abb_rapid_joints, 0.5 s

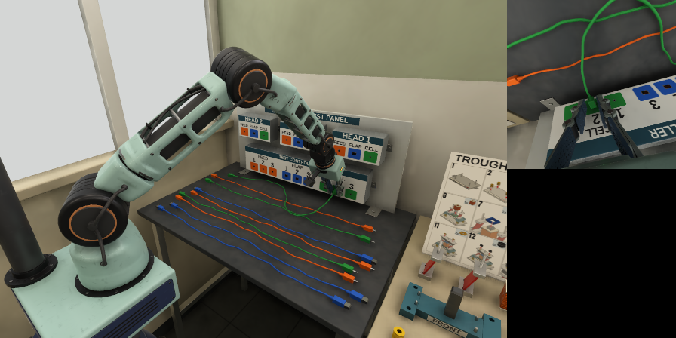R joints 32 49 22 85 -13 15 -11, 731 -178 78, 57 0 -82, 1 100 0, 25. Torso joints 374. Base. Camera -134 -508 570, 71 57 -41, 62 -79 -3
MoveAbsJ [32.5,49.2,21.6,85.2,-13.0,15.0,-10.8], vmax, fine, tool0;
g_MoveTo 25.0;
Set_torso [373.6];
Set_base [0.0,0.0,0.0];

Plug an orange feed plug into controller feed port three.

MoveAbsJ [43.8,42.5,35.3,96.4,-13.9,16.9,-22.2], vmax, fine, tool0;
